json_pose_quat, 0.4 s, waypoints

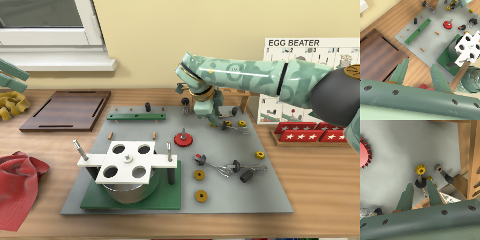R 621 -120 906, 16 -42 -90, 92 -27 29, 30. L 540 367 1089, 30 -53 -79, -87 -48 0, 50. Base. Head 0 42. Camera 193 0 1280, 74 0 -67, 0 -100 0
{"right": {"position": [0.621, -0.120, 0.906], "rotation": [0.222, 0.793, 0.564, -0.057], "gripper": 0.030}, "left": {"position": [0.540, 0.367, 1.089], "rotation": [0.161, 0.816, -0.481, 0.277], "gripper": 0.050}, "base": [0.000, 0.000, 0.000], "head": [0.001, 0.732]}

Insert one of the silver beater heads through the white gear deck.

{"right": {"position": [0.627, -0.135, 0.874], "rotation": [0.222, 0.793, 0.565, -0.058]}, "left": {"position": [0.541, 0.366, 1.089]}}
